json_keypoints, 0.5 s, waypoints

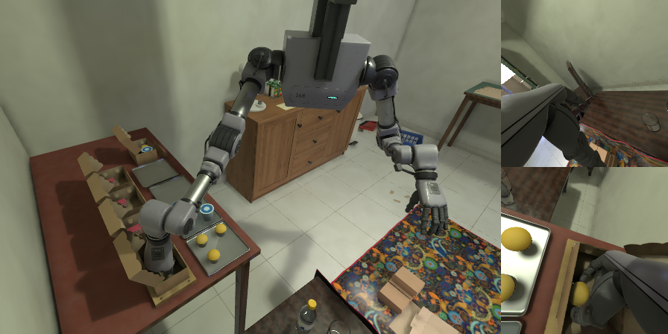R 570 -477 848, -51 -24 -83, 81 20 -56, 29, tips 15 16 124, 23 77 125, 5 43 74, -11 40 66, -27 38 59. L 420 341 957, 18 0 -98, -98 0 -18, 96, tips 15 12 123, 26 -105 124, 5 -106 125, -16 -106 122, -40 -102 103. Base. Camera 1041 -210 1583, -81 -3 -59, -6 100 5
{"right": {"points": [631.1, -447.9, 946.8, 550.2, -481.8, 861.4, 589.5, -471.9, 834.2], "thumb": [14.7, 16.2, 124.0], "index": [23.2, 76.6, 125.5], "middle": [5.0, 43.4, 74.2], "ring": [-11.3, 40.1, 65.8], "little": [-27.0, 37.6, 59.3]}, "left": {"points": [398.4, 340.3, 1074.6, 362.7, 340.4, 946.2, 476.8, 340.8, 966.9], "thumb": [15.0, 12.0, 123.1], "index": [25.9, -105.4, 124.4], "middle": [5.0, -106.2, 125.3], "ring": [-16.1, -106.3, 121.7], "little": [-39.7, -102.0, 103.2]}, "base": [0.0, 0.0, 0.000]}

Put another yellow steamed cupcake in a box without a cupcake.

{"right": {"points": [620.1, -454.0, 947.1, 539.2, -488.3, 861.9, 577.7, -478.7, 835.0], "thumb": [14.8, 15.7, 124.0], "index": [23.0, 76.5, 125.4], "middle": [5.0, 43.5, 73.5], "ring": [-11.4, 40.1, 65.9], "little": [-27.1, 37.6, 58.7]}, "left": {"points": [399.2, 340.3, 1075.1, 362.4, 340.3, 947.0, 476.7, 340.6, 966.7]}, "base": [-0.2, -0.3, 0.000]}
